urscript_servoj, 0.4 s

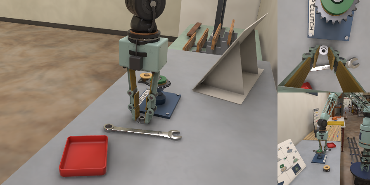R joints -40 55 96 0 29 -45, 660 534 28, 1 0 -100, 100 -8 1, 31. Torso joints 229. Camera 874 -124 457, -29 84 -46, 94 33 2
servoj([-0.7044, 0.9567, 1.6769, -0.0062, 0.5036, -0.7826])
rq_move(211)
set_torso([0.229])

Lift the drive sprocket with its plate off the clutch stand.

servoj([-0.7048, 0.9084, 1.6748, -0.0039, 0.5575, -0.7538])
